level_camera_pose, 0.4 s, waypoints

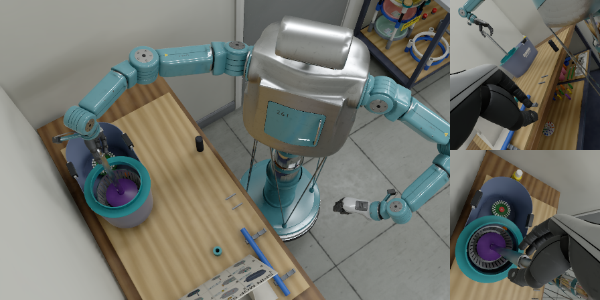R -426 1323 668, 13 88 -46, -9 47 88, 37, tips 15 21 124, 21 73 125, 4 73 125. L 388 1567 562, -32 94 9, 91 34 -23, 2, tips 15 -34 124, 16 -59 125, 6 -44 74. Base. Camera 1775, -1 89 46, 100 2 0
R393831417513588454491547588037t500500500i500500500m500500500 L597892391468594509591534477002t500500500i500500500m500500500 B500500500

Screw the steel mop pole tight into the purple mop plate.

R393831416543588480427547549037t500501500i500501500m501500500
